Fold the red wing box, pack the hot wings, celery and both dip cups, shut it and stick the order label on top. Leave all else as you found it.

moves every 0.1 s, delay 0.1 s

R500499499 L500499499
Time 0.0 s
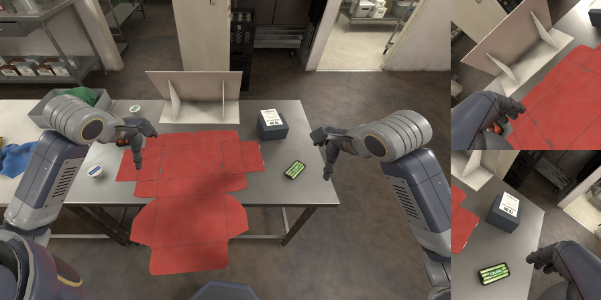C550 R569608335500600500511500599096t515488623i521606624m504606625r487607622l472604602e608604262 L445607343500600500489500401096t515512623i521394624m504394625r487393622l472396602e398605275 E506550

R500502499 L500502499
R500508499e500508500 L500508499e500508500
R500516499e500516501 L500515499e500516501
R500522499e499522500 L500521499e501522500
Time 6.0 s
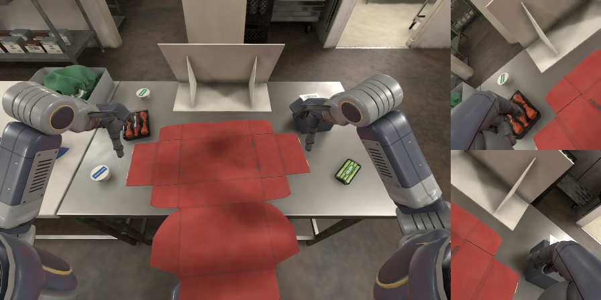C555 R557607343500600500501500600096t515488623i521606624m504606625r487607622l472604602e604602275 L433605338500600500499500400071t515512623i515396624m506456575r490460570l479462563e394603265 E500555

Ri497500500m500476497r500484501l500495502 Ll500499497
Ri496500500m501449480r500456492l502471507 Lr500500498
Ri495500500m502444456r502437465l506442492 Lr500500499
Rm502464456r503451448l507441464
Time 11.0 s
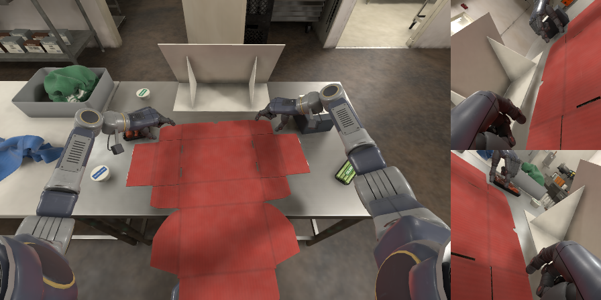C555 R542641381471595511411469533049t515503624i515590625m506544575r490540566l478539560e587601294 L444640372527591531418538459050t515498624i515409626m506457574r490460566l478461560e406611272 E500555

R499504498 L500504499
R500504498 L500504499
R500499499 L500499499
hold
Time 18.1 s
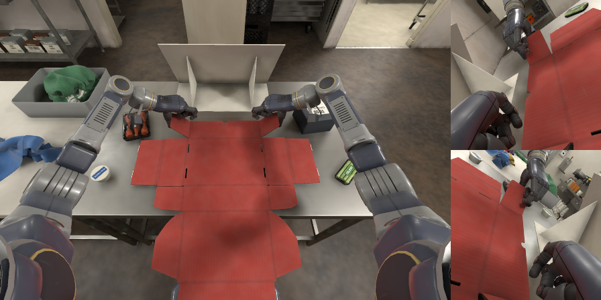C555 R534633377472596508407471524029t516517607i516577608m506544575r490540566l479539559e587600295 L468633376528596508408529475028t516483607i516424607m506456575r490460567l479461560e412599295 E500555

R466502498502500506500 L535502499502500493500
R466510498502500508500t500504498m500499499 L534510499502500492500t500496498m500501499r500500499
R470517498502501507500t500505498 L530517499502500493500r500500499
R478520499501501505500 L522520499502499495500t500498498
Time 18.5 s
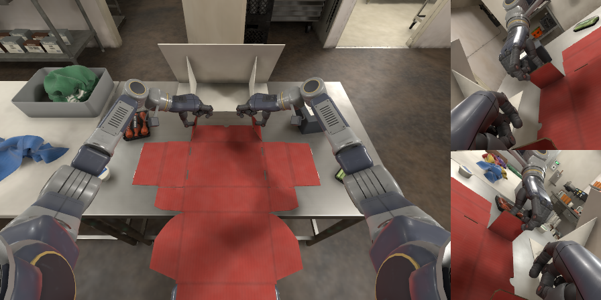C555 R521634376464593509410463523029t516516607i516577608m506544575r490540566l479539559e582603295 L481634376537593510411538476029t516483607i516424607m506456575r490460567l479461560e417602295 E500555

R483519499501500503500 L517519499501499497500t500499499e511506500
R489517499501500502500 L511517499e508502502
R494514498 L506513498
R498507498t500499500 L503507498t500501500
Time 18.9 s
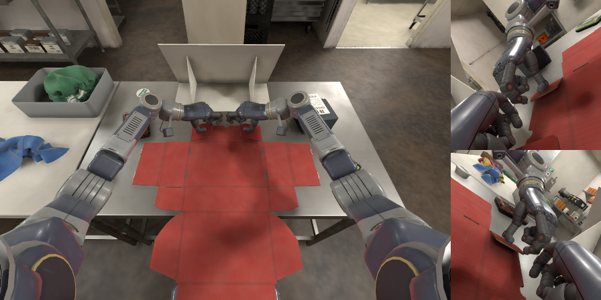C555 R512643377459591511412458523026t516519606i516577608m506544574r490540566l479539559e576607294 L490643376541591511413542476026t516481606i516424607m506456574r490460566l479461560e422606294 E500555

R499501499
Lt501502500
Rt501499500
R501498499 L499498499t501502500
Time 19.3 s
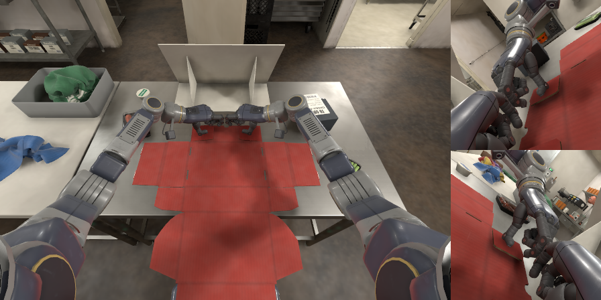C555 R512644377459591511412458523027t516518606i516577608m506544574r490540566l479539559e576607294 L490644376541591511413542476027t516482606i516424607m506456574r490460566l479461560e423606294 E500555

R507490497500500498500t501498501 L495489497500501502500
R515481494499501496500 L489479494499501504500
R519475490499501495500e520494496 L486473489499500505500
R520474485499501495500 L485473482499501506500t500501500
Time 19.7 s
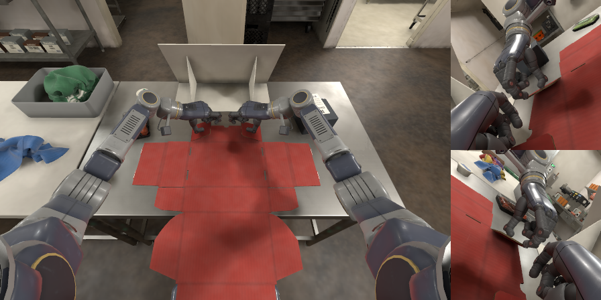C555 R516639375463592510411462524029t516517607i516577608m506544574r490540566l479539559e579607293 L487638375537592510411538476028t516483606i516424607m506456574r490460566l479461560e420605294 E500555

R517480472498500495500 L486481470498501505500e479500484
R514488459498500495500t500501500 L488490458498500504500e479508473
R511494453499500496500 L490495452499500504500e483514468
R509496451499500496500 L490496452499501504500e487515467
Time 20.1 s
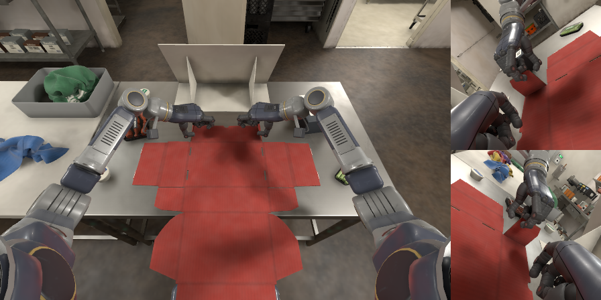C555 R524631359471595509408470526028t517517607i516577608m506544574r490540566l479539559e589611281 L480631357529595508408530476029t516483607i516424607m506456574r490460566l479461560e409608282 E500555

R511498452498500496500 L488498453498501504500e490513467
R514500453498499496500 L485500454498500504500t499500500e493512465
R519503455498499496500 L480504457498500504500e495512463
R524506458498499495500 L475507460498501505500
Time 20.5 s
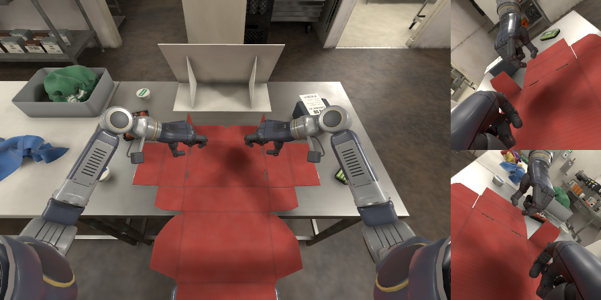C555 R529631340476597508407475526028t517517607i516577608m506544574r490540566l479539559e591616269 L474631340524597507406525476029t516483607i516424607m506456574r490460566l479461560e406612270 E500555

R529509461498499495500 L471509463498501505500
R532511464498500495500 L468511466498500505500
R533512465497500495500 L467512467498500505500
R533513466497499495500 L467512467498501505500e502503466
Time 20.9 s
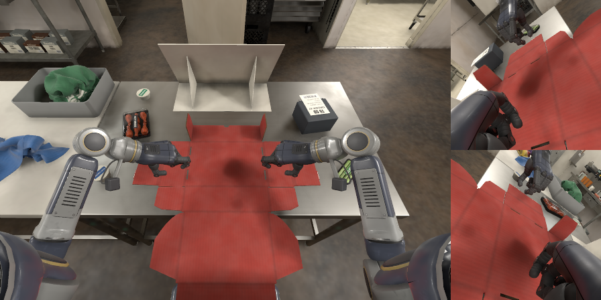C555 R543635324483598506405482527028t517517607i516577608m506544574r490540566l479539559e587622252 L460635324517598505405518475028t516483607i516424607m506456574r490460566l479461560e406617252 E500555

R531515469498499495500e487506473 L471514470498501505500e503501469
R525517474498499496500 L476517475498501504500
R512520484499499497500 L488520485
R501521494 L499520495
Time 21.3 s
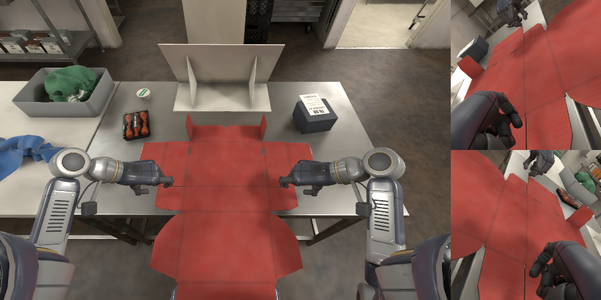C555 R555642312489599504404489527028t517517607i516577608m506544574r490540566l479539559e580626240 L449642313511599504404512475028t516483607i516424607m506456574r490460566l479461560e409619238 E500555

R498513499 L501513499
hold
R500500499 L500500499
hold
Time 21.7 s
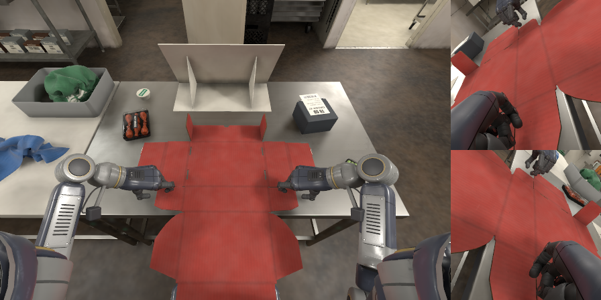C555 R554646311490599503404490526028t517517607i516577608m506544574r490540566l479539559e575627237 L449646312511599503404511475028t516483607i516424607m506456574r490460566l479461560e412620235 E500555

hold
hold
R499505498 L502505499
R497509498 L505509499
R495507498 L506507499
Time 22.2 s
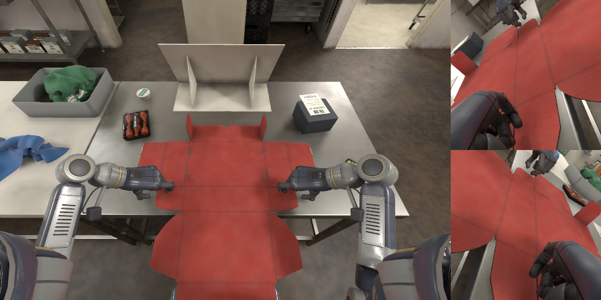C555 R554647311490599503404490526028t517517607i516577608m506544574r490540566l479539559e574628237 L449647312511599503404511476028t516483607i516424607m506456574r490460566l479461560e412621235 E500555

R493503499 L506503499
R494501499 L506501499
R494500499 L506500499t501500500
R497499499 L504499499
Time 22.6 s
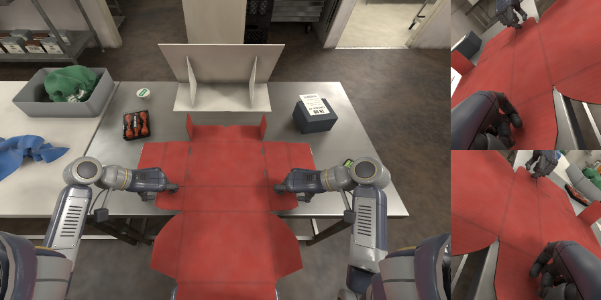C555 R551649311490599503404490526028t516517607i516577608m506544574r490540566l479539559e570629237 L452649312511599503404511475028t515483607i516424607m506456574r490460566l479461560e414622235 E500555

R498497500t500501499 L503497499t501499500
R498494500 L503495499
R497491499 L503491499t501498499
R495486499 L505485499
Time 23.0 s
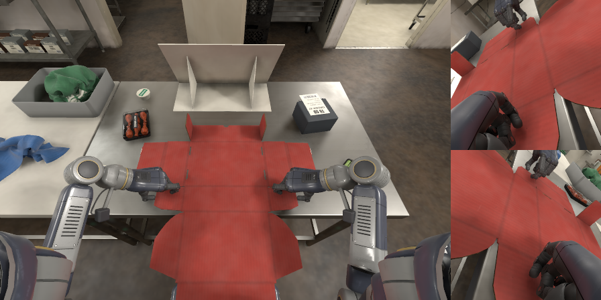C555 R551648311490599503404490527029t516516607i516577608m506544574r490540566l479539559e571628237 L453648312510599503404511475030t516485608i516424607m506456574r490460566l479461560e413621235 E500555

R493481499 L507480499t501497498
R490479499t501503498 L511478499
R487479499 L513480499t501496498
R487483499 L514483499t501496498
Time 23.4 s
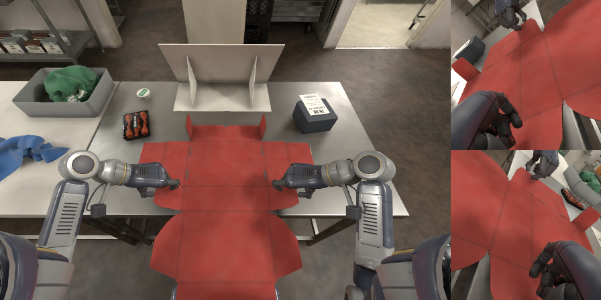C555 R549640311491600503404490527030t515515607i516577608m506544574r490540566l479539559e577627240 L455640312510599503404511475030t516485607i516424607m506456574r490460566l479461560e411621239 E500555

R490488499 L511488499
R500493500t502503498 L501492499
R510498500 L491497499
R518509499500501502500t500499500 L483510499t500501500
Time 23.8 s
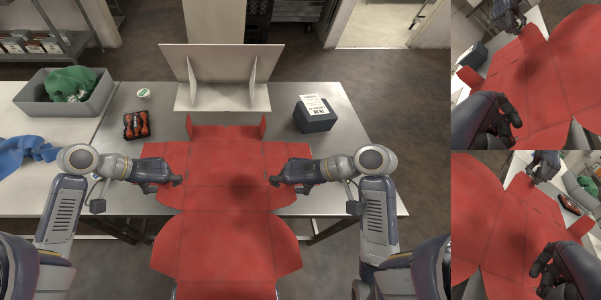C555 R547635311490599503404490526026t517519606i516577608m506544574r490540566l479539559e580626241 L456635312511599503404511476026t517481606i516424607m506456574r490460566l479461560e409620241 E500555

R519521498e489502489 L482522499501500498500
R513527499501500502500e485504489 L487527499501500497500t500502501
R506527499501500502500 L493526499
R500519499 L499518500
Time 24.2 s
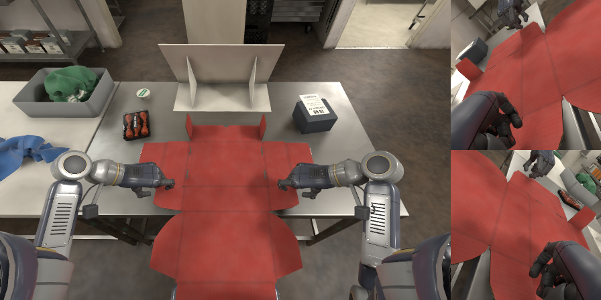C555 R554645311487599504405486527027t516518606i516577608m506544574r490540566l479539559e572628237 L450645312514599503404514476027t517482606i516424607m506456574r490460566l479461560e414622235 E500555

R496509500 L505509500500500500500
R490503500500500501500 L511504499501500499500
R484500499501500502500 L516500499501500498500
R483498499501500503500 L517497499501500497500e505502499
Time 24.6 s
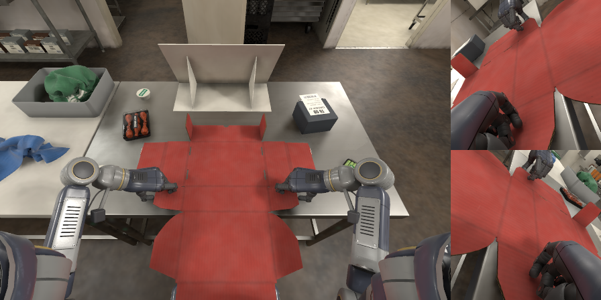C555 R551649311486599504405485527027t516518606i516577608m506544574r490540566l479539559e569629237 L452649312515599504404515476028t517483607i516424607m506456574r490460566l479461560e416623234 E500555

R484495499501500504500 L516495499501500496500
R486486499501500504500 L514486499501500496500
R488476499501500504500 L513476499501500496500
R486471498501499504500t500499500 L515471498501500495500t499500500
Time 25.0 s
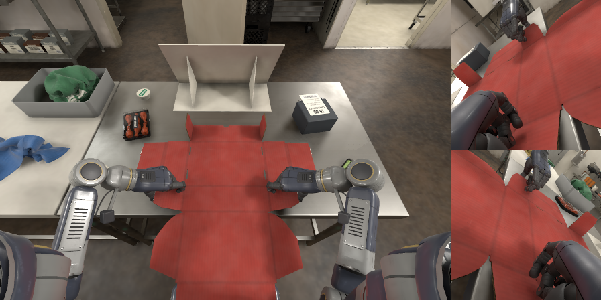C555 R544646311480598506406480527028t516517606i516577608m506544574r490540566l479539559e562630238 L459646312520598505405520476028t517483607i516424607m506456574r490460566l479461560e418624234 E500555

R483471499502500505500 L517471498501500495500
R477476499502500506500 L523476499502500494500
R472483499502500506500 L528483499502500494500
R469493499502500506500 L531492499502500494500
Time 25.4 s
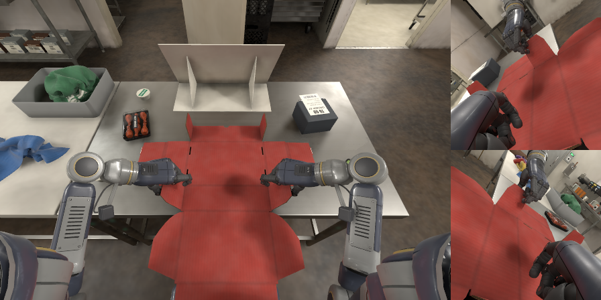C555 R534633311472596508408471526029t516516607i516577608m506544574r490540566l479539559e564630239 L469633312529596508407530476029t516483607i516424607m506456574r490460566l479461560e421625238 E500555

R469501500502500506500e435502504 L532501499502500494500e512504496
R470508500502500507500t500501500e424496504 L530508499502500493500t501499499e498498492
R471515499501500507500e440491495 L527515499502500493500e486494491
R475519498501500504500t500501500e466491489 L523519499501500495500t501499499e483492494
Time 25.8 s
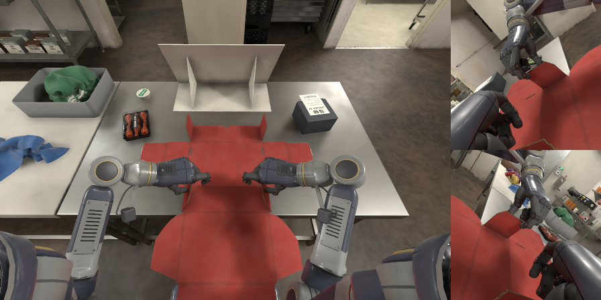C555 R521634312462592511411461525029t516517607i516577608m506544574r490540566l479539559e535629240 L483634312538592510411539478028t516483607i516424607m506456574r490460566l479461560e421625235 E500555

R482520498501500502500 L519520498501500497500e484492497
R489518499 L513518498e487494499
R494514500500500501500 L507515499e490496500
R497508500 L503509500t500501500e494498500
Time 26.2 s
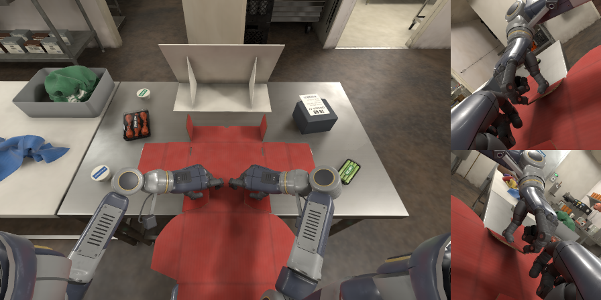C555 R513643311460591512413458524028t516517607i516577608m506544574r490540566l479539559e528626236 L490643312541591510412542478027t516482606i516424607m506456574r490460566l479461560e415622235 E500555

hold
hold
R508489502500500498500 L493489502499499502500e488495508
R514479506499500496500 L487479506499499504500e482492516
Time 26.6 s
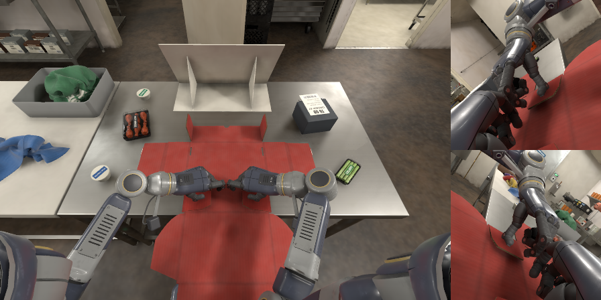C555 R513644312459591512413458525028t516517607i516577608m506544574r490540566l479539559e528626236 L491644312541591511412542478028t516482606i516424607m506456574r490460566l479461560e415622235 E500555

R514480508499500496500t500499500 L489480508499500504500t499501500
R512486509500499496500 L491486509499501503500
R511489508499499497500e584503507 L492488509499501503500
R510490507498500498500e573495511 L492488509500500504500e498499516
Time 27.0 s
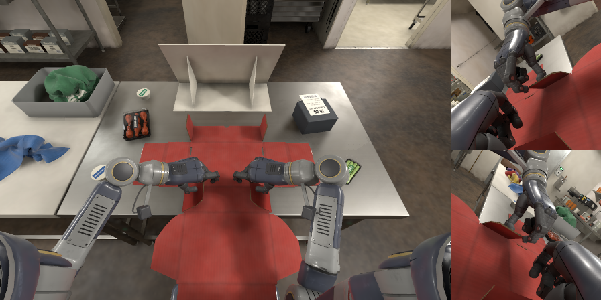C555 R518636315466593510410464524028t516517607i516577608m506544574r490540566l479539559e550631240 L486636315536593509410537477028t516483607i516424607m506456574r490460566l479461560e410620242 E500555

R510490514499499497500 L490490514500501504500e498498521
R513493527500498496500 L487493527499502505500
R517495538500498495500 L483496537498502506500
R525497540499498495500 L475498538498502506500
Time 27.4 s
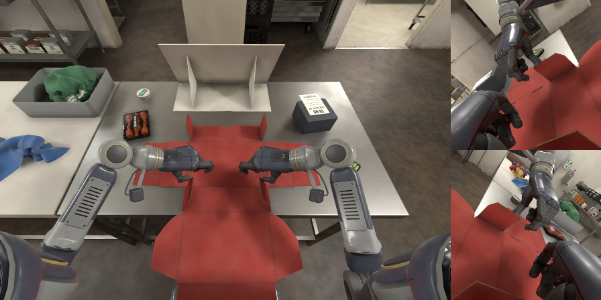C555 R525632325472596507407471523029t516517607i516577608m506544574r490540566l479539559e585623256 L479632326528596507407529479028t516483607i516424607m506456574r490460566l479461560e404615259 E500555

R535499534499498495500 L466500533499503505500
R543502522500498495500 L457502522500502505500e485482513
R548504513500498495500 L452505513500501505500e485485503
R551505509499499495500 L450506509500501504500e487488500
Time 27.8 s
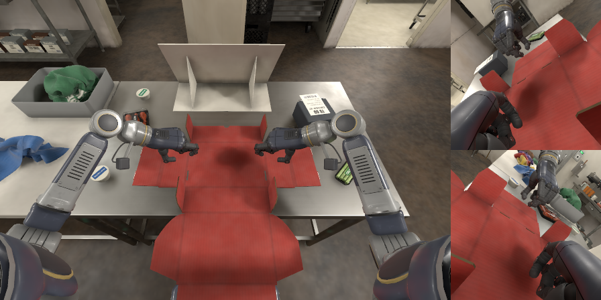C555 R541633337480598504404479520029t516517607i516577608m506544574r490540566l479539559e596615264 L463633338520598504404521482028t516483607i516424607m506456574r490460566l479461560e398607266 E500555

R551506509499499496500 L449506509499501504500e489488501
R551507509500499496500 L450506510499501505500e489486504
R549508509500499495500 L452507510499501505500e490486505
R541512507499499496500 L459512507500501504500e494490505
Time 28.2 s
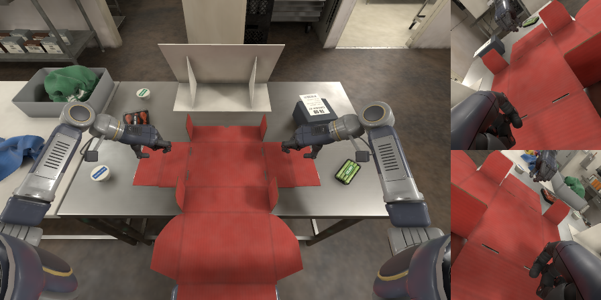C555 R565636342486599503403486519029t516517607i516577608m506544574r490540566l479539559e602609266 L440636343514599502403514483028t516483607i516424607m506456574r490460566l479461560e393602267 E500555

R530517505499499497500 L469518504500501503500
R518521502500500498500 L482522502
R508522500 L493521500
R502514499 L499513499
